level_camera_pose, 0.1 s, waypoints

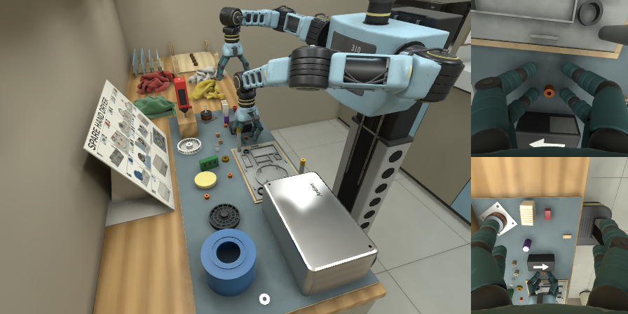R -21 397 1092, 1 100 0, 96 -1 27, 112, tips 19 -66 131, 19 66 131, -19 66 131, -19 -66 131. L 31 548 820, 3 100 -7, -94 0 -35, 26, tips 19 21 131, 19 -21 131, -19 -21 131, -19 21 131. Base. Camera 1440, -2 62 79, 100 3 0
R495599523501600500596499527112t500500500i500500500m500500500r500500500 L508637455503600493406500465026t500500500i500500500m500500500r500500500 B500500500

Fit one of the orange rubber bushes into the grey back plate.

L508638455503600493406500465026 B500499500
